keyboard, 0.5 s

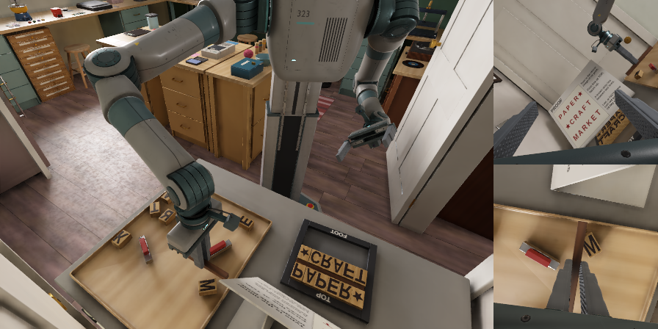R -99 604 327, -1 100 -1, -51 -2 -86, 13. L 351 471 608, -54 -15 -83, -67 67 32, 128. Base. Camera 1530, 1 66 75, 100 -2 0

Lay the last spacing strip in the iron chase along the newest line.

R> d102 w28 q1 x5
